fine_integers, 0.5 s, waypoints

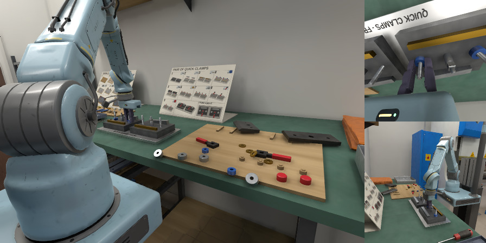R 485 342 54, 1 0 -100, 0 100 0, 19. Base. Camera -61 -343 267, 79 55 -28, 56 -83 -6
48450,34181,5382,-54,31343,4,1871,0,0,0

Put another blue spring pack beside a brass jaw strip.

48457,34169,5381,-56,31342,3,2880,0,18,1
